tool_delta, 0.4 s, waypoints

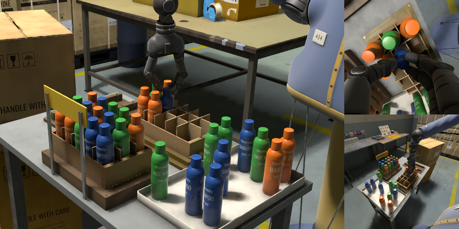R -3 523 1405, 3 100 1, 99 -3 14, 15, tips 0 -19 176, 15 17 178, -15 19 178. Base. Camera 706, 1 40 91, 100 -3 0

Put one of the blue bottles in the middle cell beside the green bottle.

R500501508500500499485t500509496i500493498m500493498 B500500500
